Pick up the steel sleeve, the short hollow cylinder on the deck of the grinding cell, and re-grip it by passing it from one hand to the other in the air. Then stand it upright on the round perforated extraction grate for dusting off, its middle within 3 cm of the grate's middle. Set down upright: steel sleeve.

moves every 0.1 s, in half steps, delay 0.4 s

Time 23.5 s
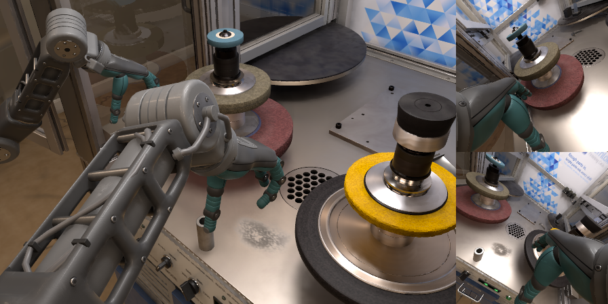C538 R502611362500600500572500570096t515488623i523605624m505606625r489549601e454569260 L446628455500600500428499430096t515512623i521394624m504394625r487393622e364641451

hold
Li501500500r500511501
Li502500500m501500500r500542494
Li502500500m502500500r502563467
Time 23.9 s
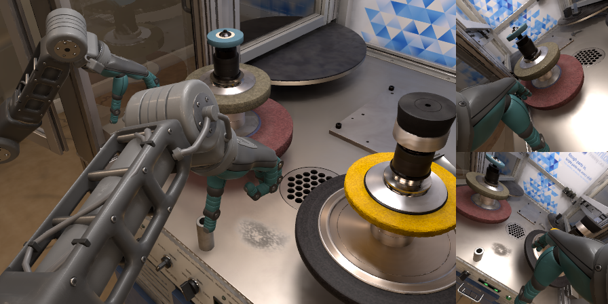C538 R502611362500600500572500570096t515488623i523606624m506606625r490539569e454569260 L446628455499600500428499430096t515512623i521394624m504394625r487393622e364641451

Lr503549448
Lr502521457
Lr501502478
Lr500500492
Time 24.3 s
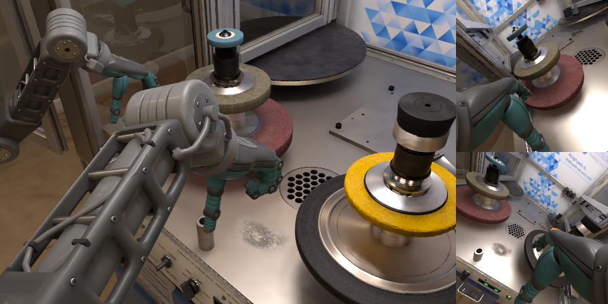C538 R502611362500600500572500570096t515488623i523606624m506606625r490540566e454569260 L446628455499600500428499430096t515512623i523395624m505394625r487425619e364641451

Rt500501500i500499500m500499500 Lt500499500i500501500m500501500
R499500504500502500500t500512501i500485501m500488500 L496496492t500488501i500515501m500512500
R498502512500504500500 L493488477501502498500e494482530
R496502518500506500500t500514501i501487500m500488500 L491482463t500486501i501513500m500512500e477426606
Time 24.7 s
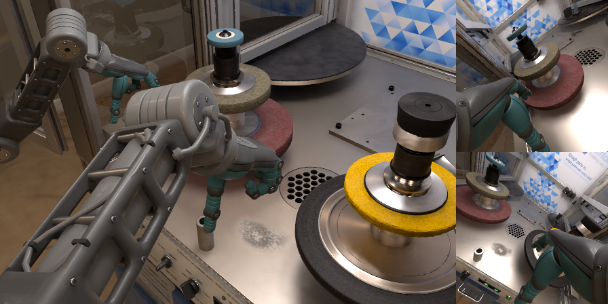C538 R502611362500600500572500570096t515488623i523606624m506606625r490540566e454569260 L446628455499600500428499430096t515512623i523394624m506394625r490460568e364641451

R494502530500510500500t500511500i501489500m500488500 L497488453499498497500t500488500i501510500m500512500e478398623
R492502542501514498500t500512500i500495500m500488500 L512492439493496496500t500494500i500505500m500511500e504410577
R491506547500516500500t500505500i500495500m500490500 L537500420484496486500t500495500i500504500m500505500e523442527
R504498489500496500500t500504500i500496500m500495500 L501502496500500500500
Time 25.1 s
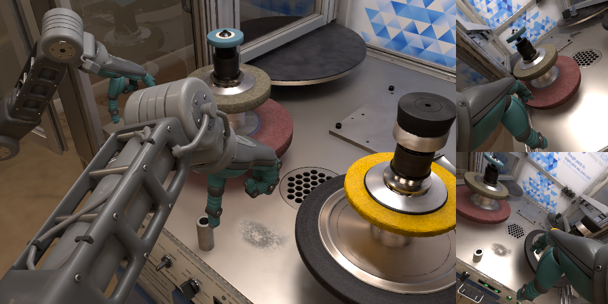C538 R502611363500600500573500568079t515499624i523591625m506595625r490540566e455570260 L445627452500600500428500431079t515501624i523409625m506405625r490460566e363640452

Rt500501500i500499500m500499500 L501502498t500495500i500503500m501500500r500499498
Rt500505500i500498500m500499500r500500498 Lt500496500m500501500r500500497
Ri500498500m500498500r500500497 L502500501t500496500i500502500m500502500r500500497
R503498505t500504500r500500497 Lt500497500m500503500r500500497
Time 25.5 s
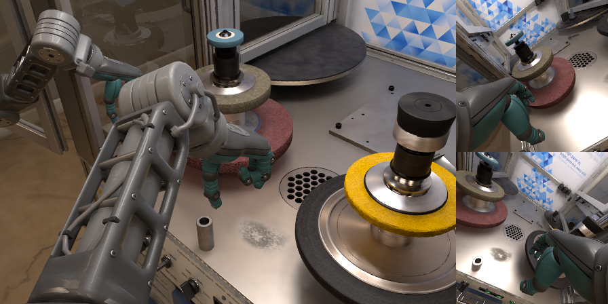C538 R500612371500600500579500562057t515510624i524583625m506582625r490540566e463576266 L445626448501600500428501430061t515492624i524416625m506416625r490460566e361629467

R499500502t500499500m501500500r500500502 L499502497498500499500t500502500i500498500m500501500r500500503
R497500508500504500500m500501500 L501506490497500497500i500498500e494498506
R496500518500508500500 L504510487494498492500m500499500e489498509
R494502530500510500500i500501500 L508516482490498486500e485504508
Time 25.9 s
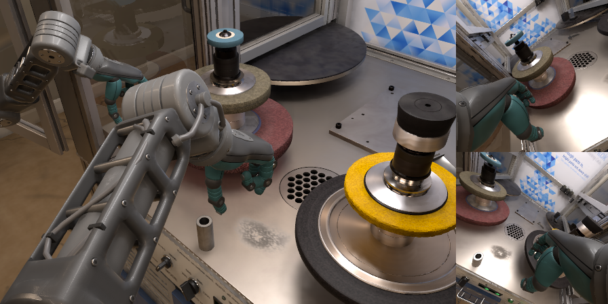C538 R501611367500600500575500566050t515515625i524580625m506580625r490540563e459572263 L445626448501600500429501430054t515487624i524419625m506417625r490460563e361629467

R492506537500512500500 L509522473487496483500e482520496
R491506547500516500500 L512530464482494479500e480536485
R490504556500520500500 L516534457479494474500
R488504561500522500500 L519538456478494472500
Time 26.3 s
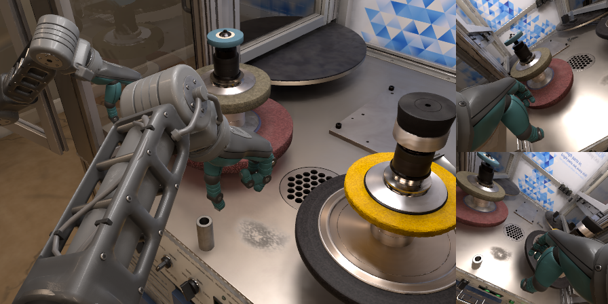C538 R501611369500600500578500563051t515513624i524579625m506580625r490540566e461574264 L446627445505600498429502429057t515489624i524417625m506417625r490460566e360629468

R487506565500524500500e555572600 L520540454478494472500
R487508565500524500500 L521542454478492472500
R487506565498524499500 L522542453476492471500
R485506565498522499500 L522542453477492469500
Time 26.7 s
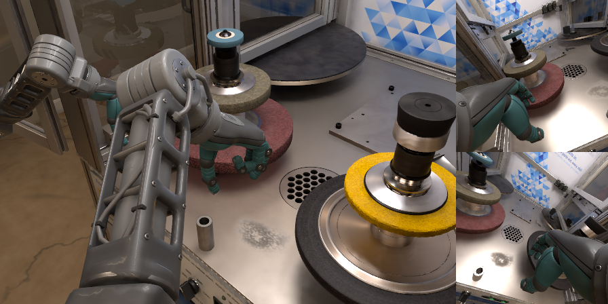C538 R499612379500600500585500553052t515513624i524580625m506580625r490540566e472586275 L449633437520597485432503426057t515489624i524417625m506417625r490460566e356635465

R484506566500522500500 L523542455477492469500
R487508565500524500500e518512592 L525544456477494469500
R487508565500524500500e516488585 L527544456476494471500
R487506565501522498500e513472580 L527544456478492472500
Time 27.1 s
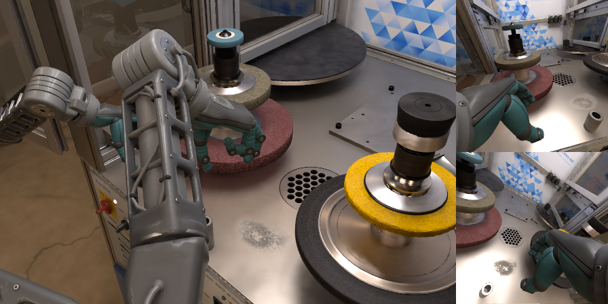C538 R497613392499600500592501538052t515513624i524580625m506580625r490540566e481599295 L454641427540587472437504422057t515489624i524417625m506417625r490460566e349645458

R487506565501522498500e510468577 L529542457478492470500
R487506563500522500500e506464578 L529544457477492469500
R487506563500522500500e502466570 L530542459476492471500
R488506555500520500500e499468561 L528538465479494474500
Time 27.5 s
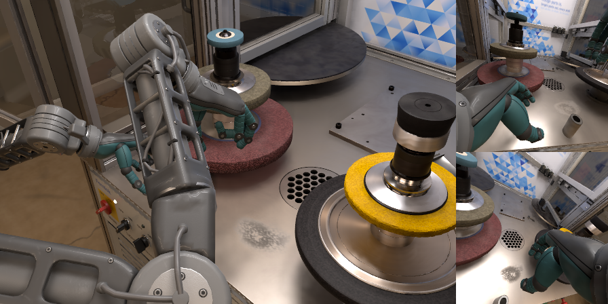C538 R494615405499600500597501523052t515513624i524580625m506580625r490540566e486602315 L460649418558572461442503419057t515489624i524417625m506417625r490460566e341654449

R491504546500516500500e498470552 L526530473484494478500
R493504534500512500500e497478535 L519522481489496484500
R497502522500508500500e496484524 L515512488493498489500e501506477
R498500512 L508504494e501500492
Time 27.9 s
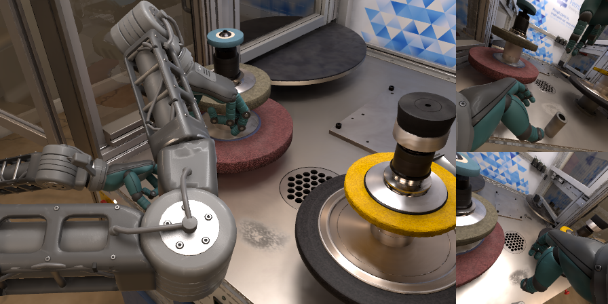C538 R492616418500600500600500507052t515513624i524580625m506580625r490540566e487595330 L467657409573552455447501415057t515489624i524417625m506417625r490460566e336660438

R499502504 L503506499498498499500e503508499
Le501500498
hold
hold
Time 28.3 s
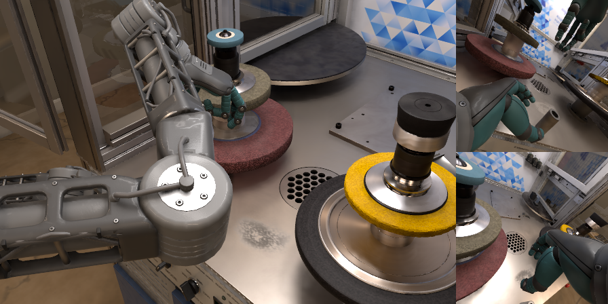C538 R491617424500600500600500499052t515513624i524580625m506580625r490540566e487590338 L470661405578541453449500414057t515489624i524417625m506417625r490460566e334662430

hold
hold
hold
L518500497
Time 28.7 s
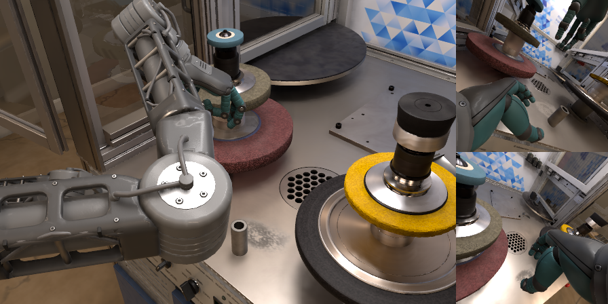C538 R490616425500600500600500499052t515513624i524580625m506580625r490540566e487590339 L471660405579540454449500414057t515489624i524417625m506417625r490460566e335663430

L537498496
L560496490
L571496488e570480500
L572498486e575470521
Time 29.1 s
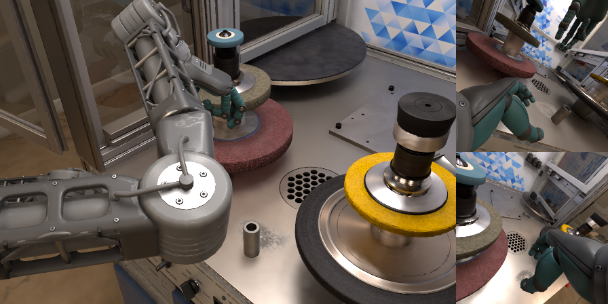C538 R490616425500600500600500499052t515513624i524580625m506580625r490540566e487590339 L471661405579541454449500414057t515489624i524417625m506417625r490460566e335663430

L564498490e572464532
L547502492502500501500e554470522
L530504491e534480511
L515506494e516490503
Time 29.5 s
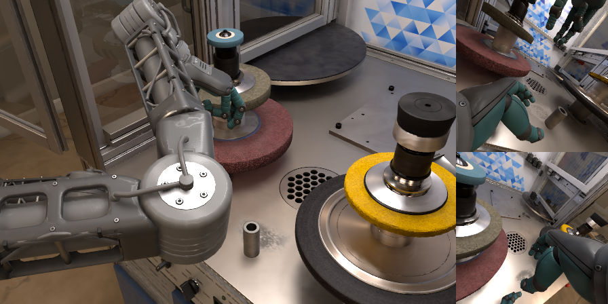C538 R490617424500600500600500499052t515513624i524580625m506580625r490540566e487590339 L483660403579540453449500414057t515489624i524417625m506417625r490460566e345660428

L505502497e506496502
hold
hold
L513506492e516490501
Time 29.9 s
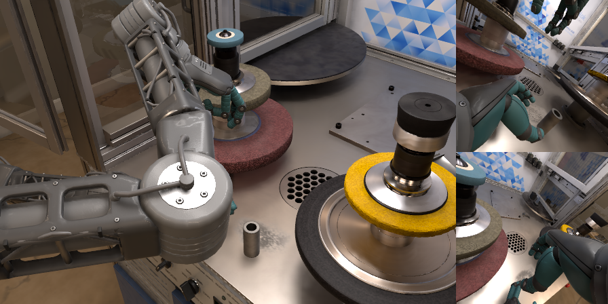C538 R490616425500600500600500499052t515513624i524580625m506580625r490540566e487590339 L492661401579541454449500414057t515489624i524417625m506417625r490460566e356655432

L528514484t500495500i500505500m500505500e533480502
L544520477e549470504
L547524473t500495500i500505500m500505500e554464501
L544522475t500499500i500501500m500501500e553462499
